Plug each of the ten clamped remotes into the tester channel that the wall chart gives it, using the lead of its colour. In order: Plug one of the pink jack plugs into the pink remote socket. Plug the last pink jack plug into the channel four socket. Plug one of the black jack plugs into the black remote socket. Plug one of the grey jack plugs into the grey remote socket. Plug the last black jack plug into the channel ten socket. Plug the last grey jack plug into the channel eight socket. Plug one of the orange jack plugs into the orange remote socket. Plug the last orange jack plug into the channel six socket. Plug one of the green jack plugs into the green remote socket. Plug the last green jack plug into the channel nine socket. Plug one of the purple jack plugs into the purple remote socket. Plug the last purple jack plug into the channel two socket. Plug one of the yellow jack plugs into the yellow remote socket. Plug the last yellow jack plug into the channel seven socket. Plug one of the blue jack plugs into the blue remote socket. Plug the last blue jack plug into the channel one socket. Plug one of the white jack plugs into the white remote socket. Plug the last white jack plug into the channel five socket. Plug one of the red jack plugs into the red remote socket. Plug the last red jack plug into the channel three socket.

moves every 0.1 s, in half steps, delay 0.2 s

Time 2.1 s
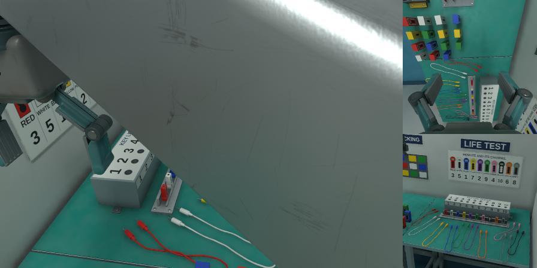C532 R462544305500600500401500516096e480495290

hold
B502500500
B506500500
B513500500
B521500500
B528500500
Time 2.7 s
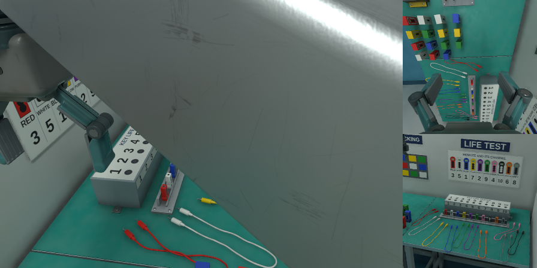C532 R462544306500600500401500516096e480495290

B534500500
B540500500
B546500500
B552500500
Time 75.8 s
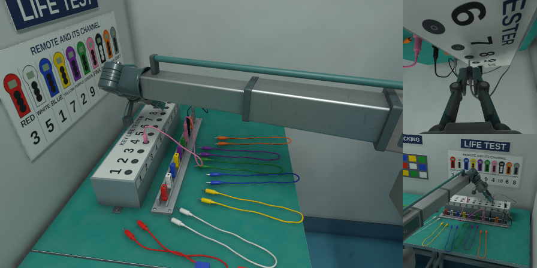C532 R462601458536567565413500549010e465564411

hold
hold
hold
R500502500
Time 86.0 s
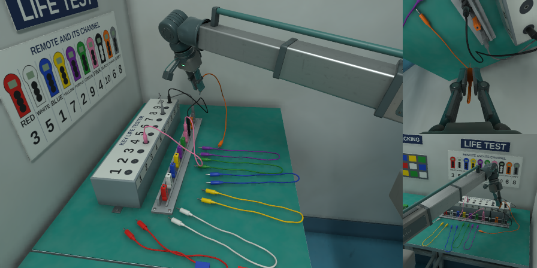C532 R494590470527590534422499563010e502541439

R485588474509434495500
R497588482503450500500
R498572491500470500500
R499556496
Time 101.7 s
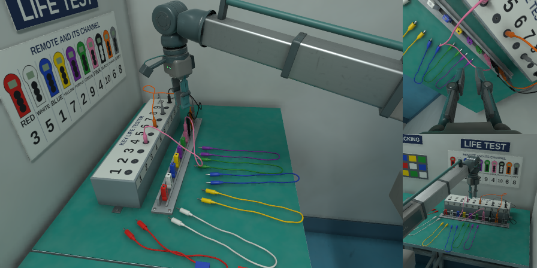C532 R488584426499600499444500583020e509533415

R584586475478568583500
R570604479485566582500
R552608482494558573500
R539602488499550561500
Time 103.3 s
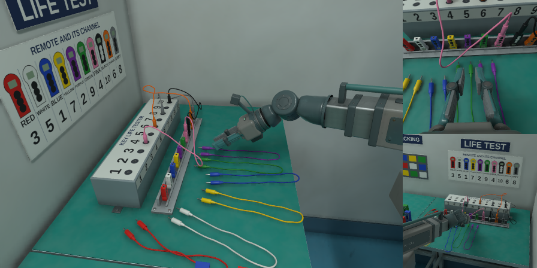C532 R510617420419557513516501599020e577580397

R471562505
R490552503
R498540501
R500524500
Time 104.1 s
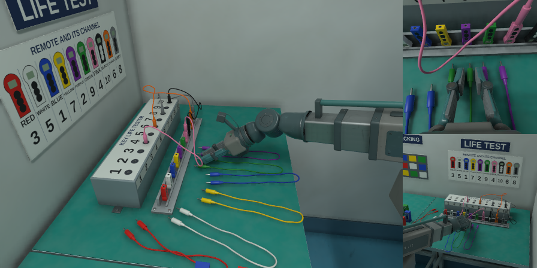C532 R502630421419557513516500599020e568592400

hold
R500500500500500500480
hold
hold
hold
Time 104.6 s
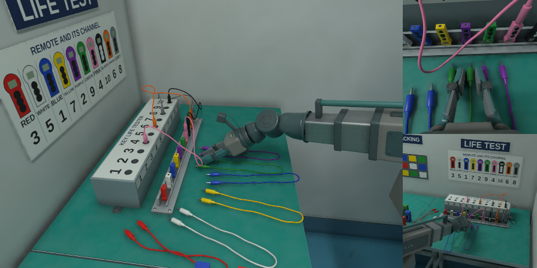C532 R502631421419558513516500599017e568593399

hold
hold
R507490499500500497500
R520474500499500493500
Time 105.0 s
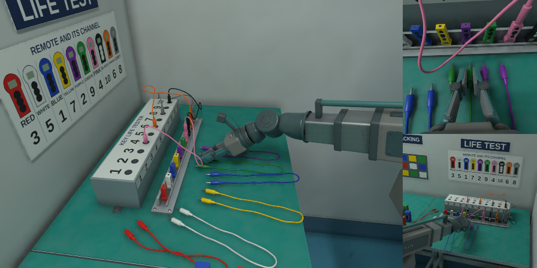C532 R502631421419557513516500599010e568593399

R527450499498498481500
R523426500496498465500
R511406501494494446500
R499392506492488431500
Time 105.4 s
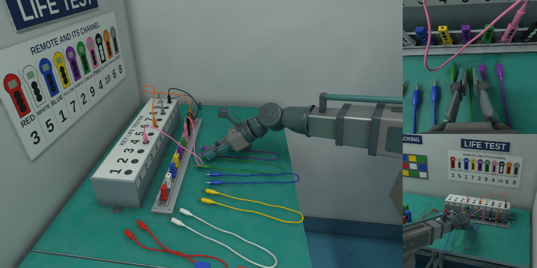C532 R505626421423562512515500599010e569588399

R491386515493478419500
R482388526498464413500
R475396537501452410500
R470412549507444411500
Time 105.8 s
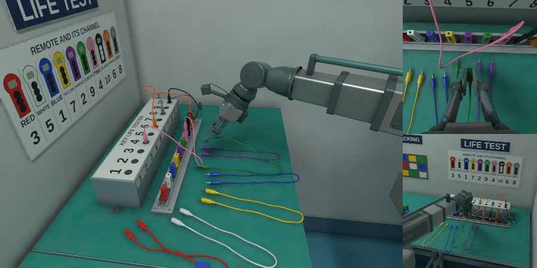C532 R505609422451587504507499600010e557564404

R464428558512438415500
R457446562520434418500
R444460559527430424500
R428472548533426431500
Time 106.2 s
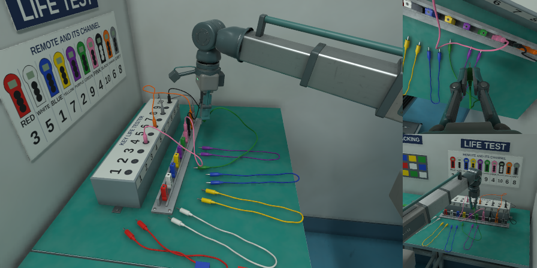C532 R500594430497600501475498597010e527543416

R419486530538424438500
R414504503541422445500
R425530482538422458500
R449560466527422476500
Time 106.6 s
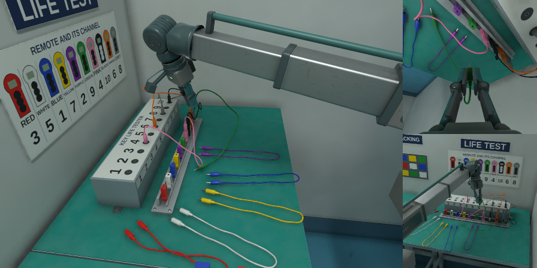C532 R489590437530592525438499578010e498540414

R476580466514428489500
R492586473506442498500
R498578484502458499500
R499564493
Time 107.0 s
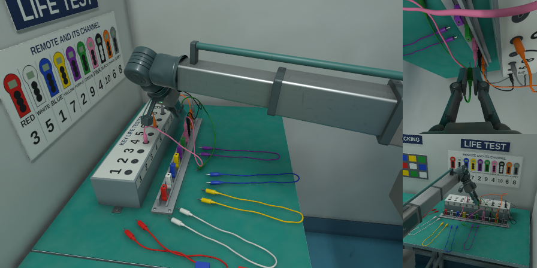C532 R481599433526582551411500545010e489553397

R500546497
R500526500
hold
hold
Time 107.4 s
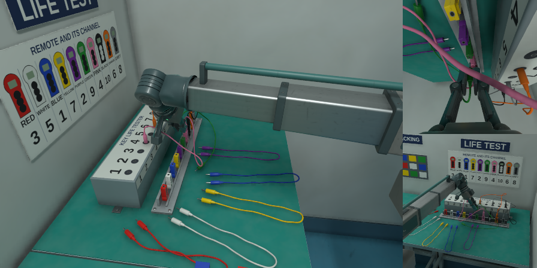C532 R481609431519581555405500533010e494563392

hold
hold
hold
hold
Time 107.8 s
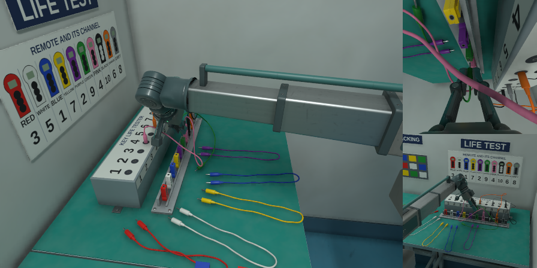C532 R481610432519581555406500533010e494564392

hold
R502504499
R502508499
R502512499
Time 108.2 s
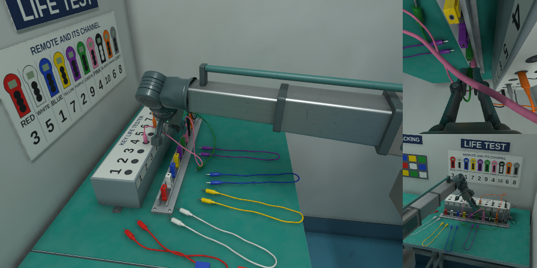C532 R481610432519582555406500533010e494564392

R500512500
R500512500
R500512500
R500514500
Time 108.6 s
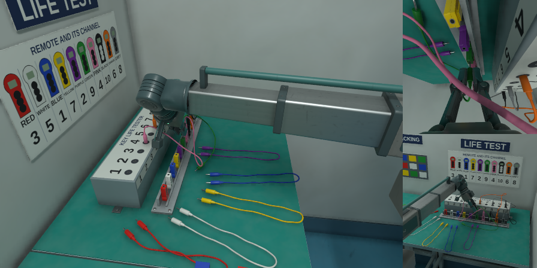C532 R481612431519581555406500533010e494566392

R500516500
R500518500
R500520500
R500520500
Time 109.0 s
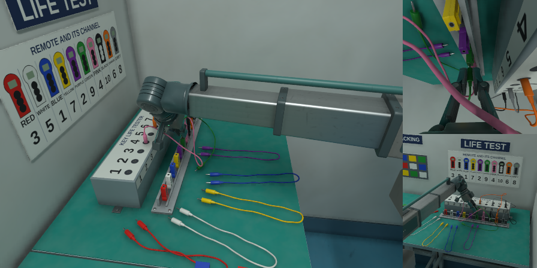C532 R482613431519581555406500533010e494567392

R500522500
R500526500
R500528500
R500528500496500501500
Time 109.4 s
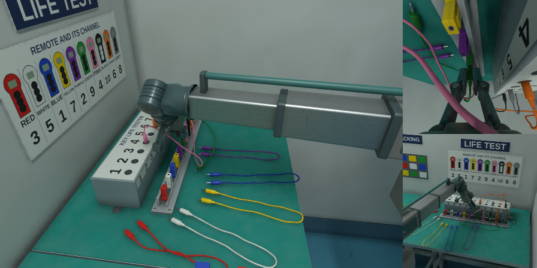C532 R482614431519581556406500533010e494569391

hold
R498502501500500500500
R500502500497500500500
hold
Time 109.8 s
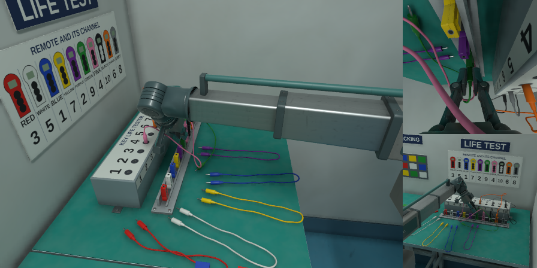C532 R482615431519580556406499533010e494570391

hold
hold
hold
hold
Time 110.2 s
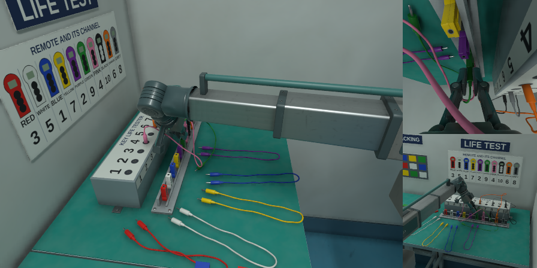C532 R482615431519581556406500533010e494569391

hold
hold
R500502500498500501510
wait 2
R500502500497500500500
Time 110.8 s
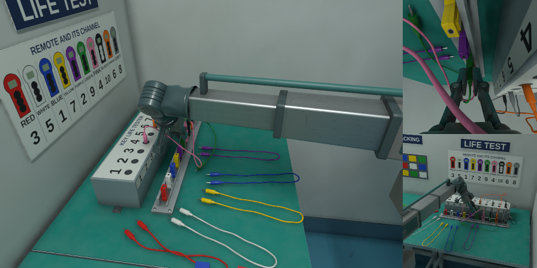C532 R482615431519581556405500533010e494569391

hold
R500500500
R499498498
R497482490
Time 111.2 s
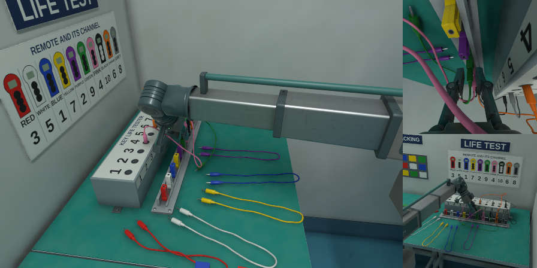C532 R482616431519582555405500533020e494569392

R494462476498500501500
R494442469482500506500
R498430468464500513500
R514428482439500522500
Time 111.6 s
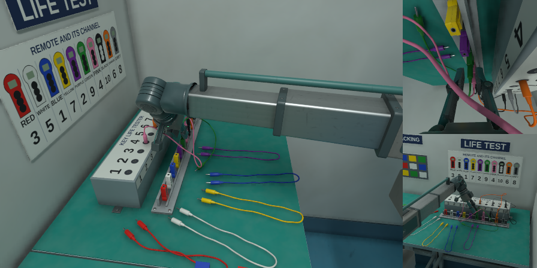C532 R481612429519582554405500533020e494567391

R531434494420498527500
R547458502408498531500
R559482505403498532500
R563508507402498533500
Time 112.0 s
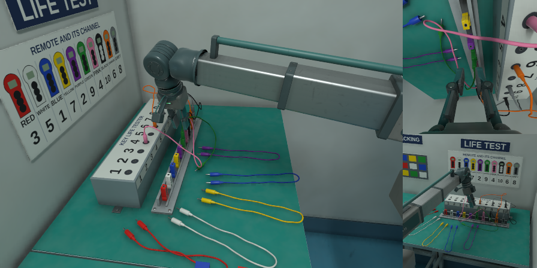C532 R483601426508597523405500532020e500551400

R565524505400498535500
R559540505402498533500
R554550504403500532500
R544556501414500529500
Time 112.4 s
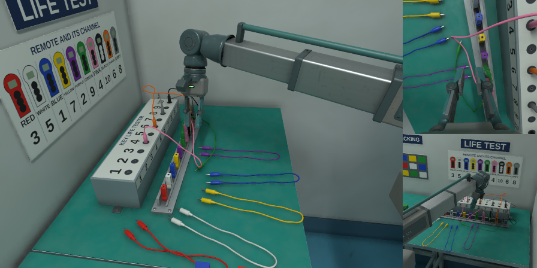C532 R494602427490595469405500531020e517549427

R534556501427500524500
R524548499445500517500
R516540498461500512500
R510526500478500507500
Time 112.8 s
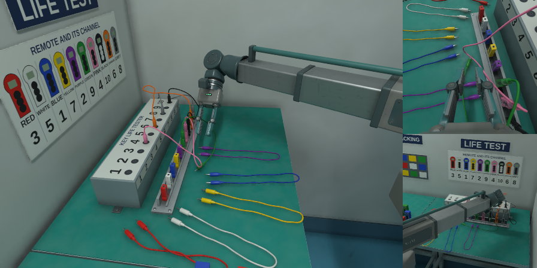C532 R501611427477567430405500531020e531570449

hold
hold
R500500500
hold
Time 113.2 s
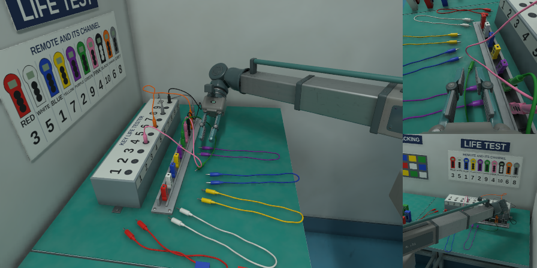C532 R502615427474556421405500531020e535581454

hold
R493504485500506500500
R489510470502516499500
R485518451502532499500
R483526442502542499500
R483538442502548499500
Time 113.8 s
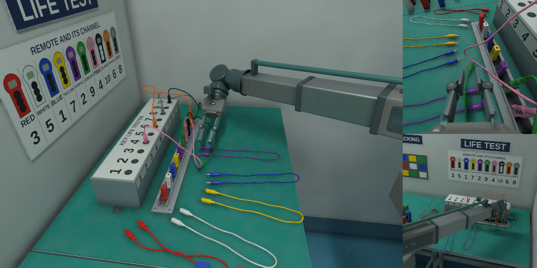C532 R501616424471557423406500535020e535582452

R486550453502546499500
R491554469502536499500
R495552484
R498544494501510502500
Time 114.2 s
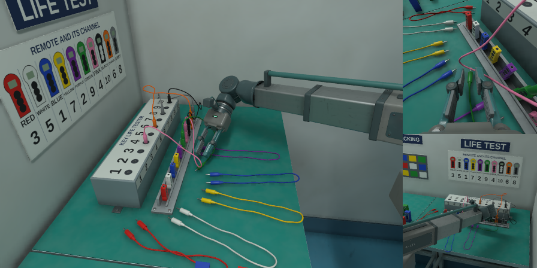C532 R498622416453557433418501558020e543586438

R498536501
R501522502
hold
R500504500
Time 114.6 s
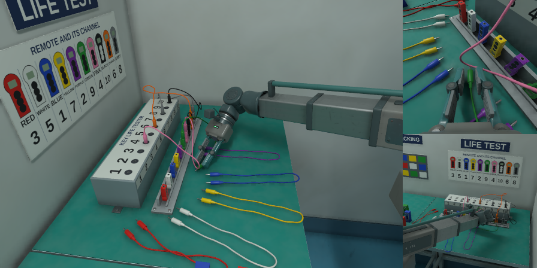C532 R498629414448557437423500563020e546592434

hold
hold
R500500500500500500480
hold
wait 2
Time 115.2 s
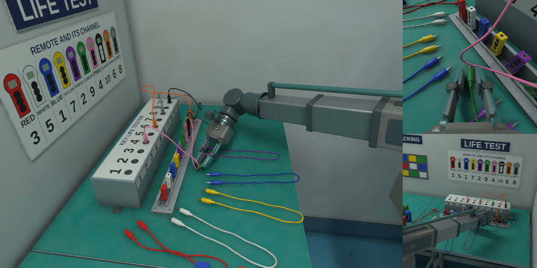C532 R498630414448557437423500563020e546594434

hold
hold
hold
hold
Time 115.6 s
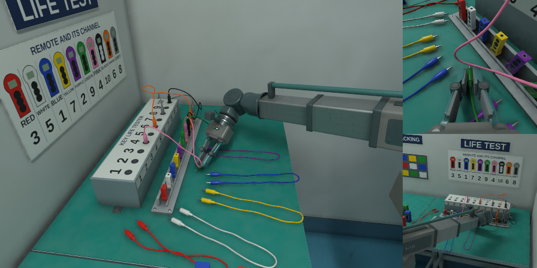C532 R498630414448557437423500563011e546594434

hold
hold
hold
hold
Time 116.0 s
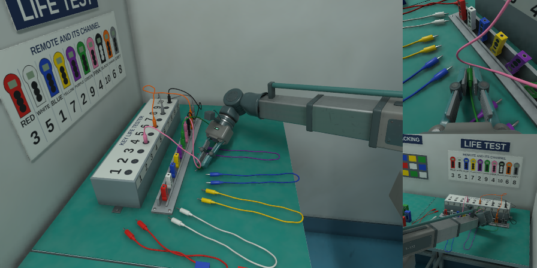C532 R498630414448557437423500563010e546594434

hold
R516486511503500498500
R530470522506500495500
R539438528515500486500
R537410525522500480500
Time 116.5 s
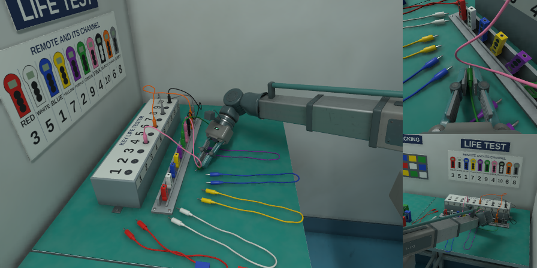C532 R498630415448558437423500563010e546593434

R524378514534500471500
R508360504541500465500
R494350499548504460500
R482348503551508455500
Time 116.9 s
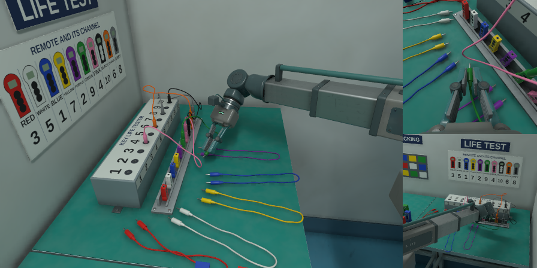C532 R504617419454569444423500563010e549577434

R464360525556512451500
R446376552559516446500
R424408582562520439500
R407436602562524437500
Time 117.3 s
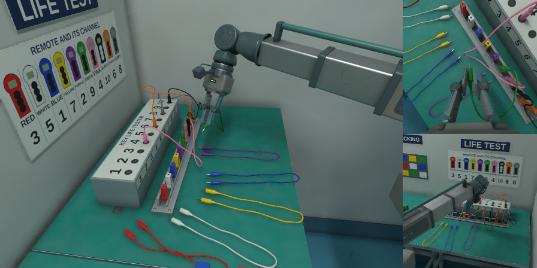C532 R502593420473591468425500566010e538545423

R400462616561524435500
R396480621557524436500
R396492624549524439500
R397502625543524444500
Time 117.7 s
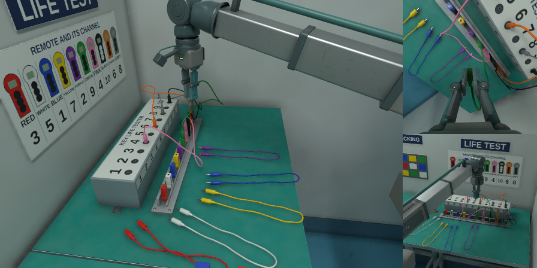C532 R489580434505600503434501575010e508529420

R403510629531524455500
R412520624523522467500
R433550606512520480500
R456584580505518491500
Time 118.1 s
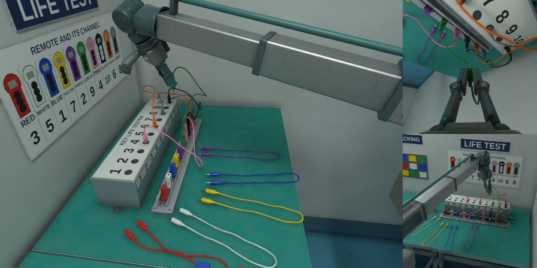C532 R473579455538589524445501584010e473532430

R477600548502514499500
R491594525
R497574510
R498554501500502500500
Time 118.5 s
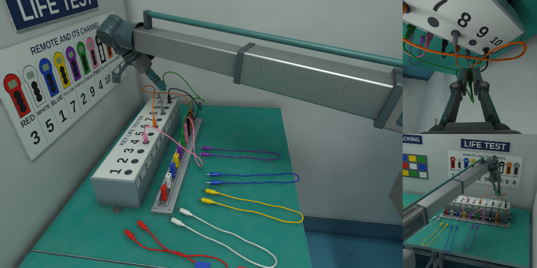C532 R463590470549584524455501589010e457544444

R500532500
hold
hold
hold
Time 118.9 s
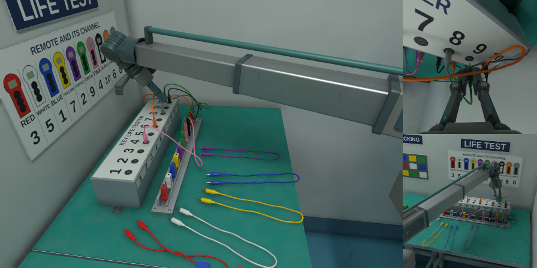C532 R463600471549584523457500590010e457554446

hold
hold
hold
hold
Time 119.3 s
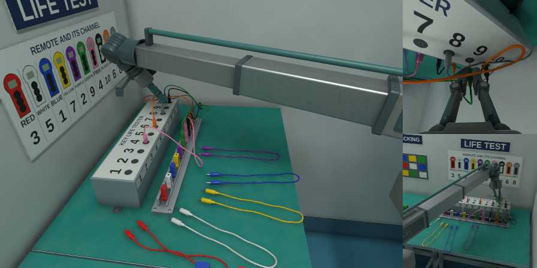C532 R463601471549584523457500590010e457554446

R500504500
R500508500
R500512500
R500514500
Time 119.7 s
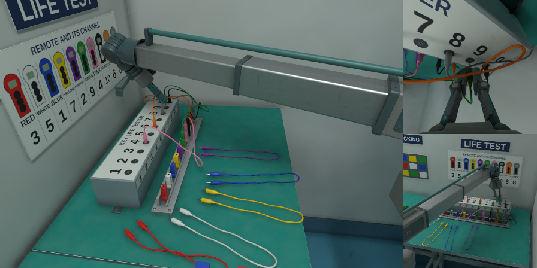C532 R463601471549584523457500590010e457554446

R500514500
R500514500
R500514500
R500514500
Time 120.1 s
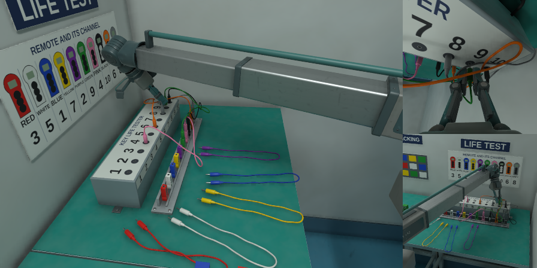C532 R463603471549584523457500590010e457556446

R500516500
R500520500
R500520500
R500522500
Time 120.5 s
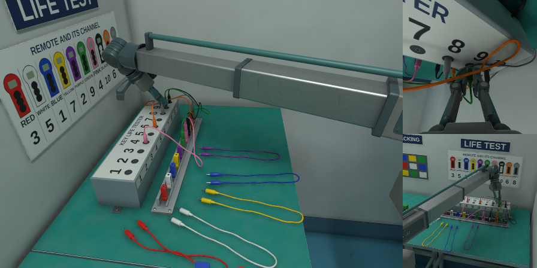C532 R463604471549584524457500590010e457558446

R500526500
R500528500
R500528500
hold
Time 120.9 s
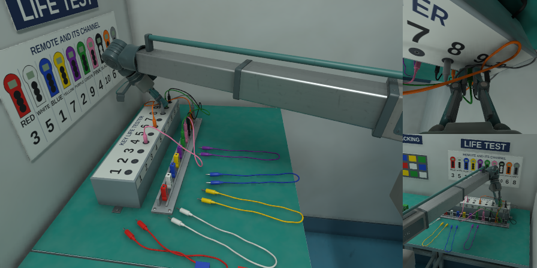C532 R463605471549584524457500590010e457559445

hold
R500510500
R500502500497500502510
hold
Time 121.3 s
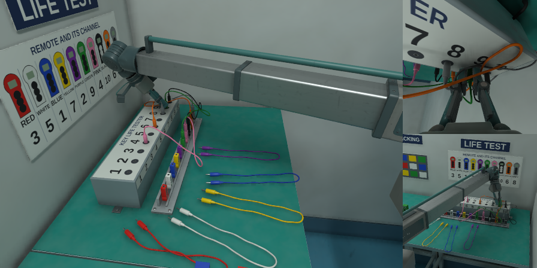C532 R463606471549584524457500590010e457560445

R500500500
hold
hold
hold
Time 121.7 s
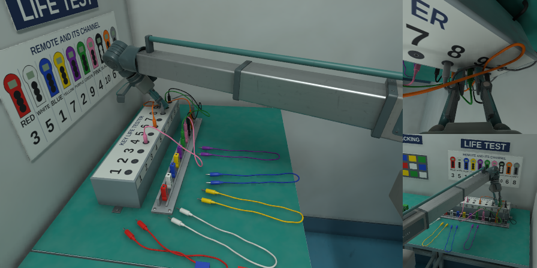C532 R463606471549584523457500590021e457559446

R500498500
R495478496
R488454494
R487418490
R496394485498502504500
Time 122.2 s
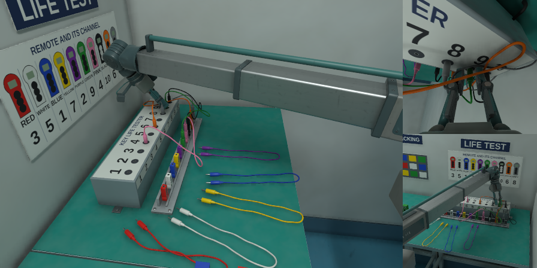C532 R463605471548584523457500590020e457558446

R529396472492508519500
R567414456484516538500
R605448439477524556500
R622474428474528568500
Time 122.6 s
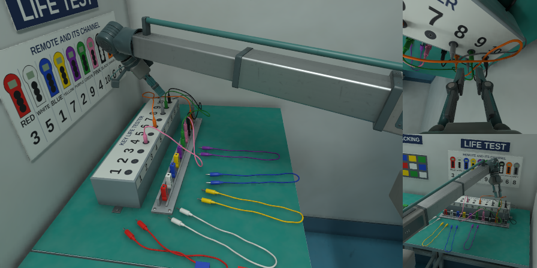C532 R462590469546586522458500591020e458544444

R628492423475532578500
R629500422475534585500
R629508422479534590500
R625520423483534592500
